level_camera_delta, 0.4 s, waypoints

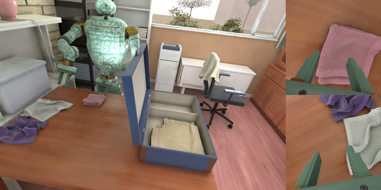R -475 486 860, -20 85 -50, -93 0 37, 47. L -271 631 1005, -19 96 -21, -98 -17 8, 50. Base. Camera 709, 5 52 85, 100 -9 0

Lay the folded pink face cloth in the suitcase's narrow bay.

R500500500 L502554499509504507500 B500500500
